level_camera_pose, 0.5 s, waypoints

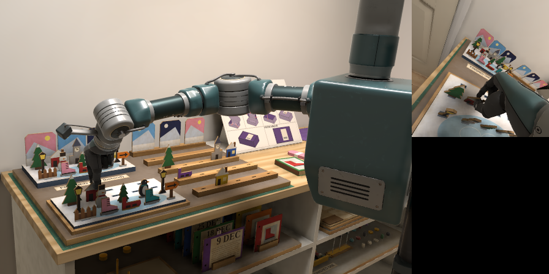R -257 398 951, -3 100 4, -48 -5 88, 2, tips 15 34 124, 16 57 126, 6 45 63, -10 42 57, -22 42 51. Base. Camera 1280, 2 27 96, 100 -6 0
R436599488497600504452495588002t500500500i500500500m500500500r500500500l500500500 B500500500

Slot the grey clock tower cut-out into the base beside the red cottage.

R449589503497600504451495587008t500497500i500506500m500500509r500499506l500498506
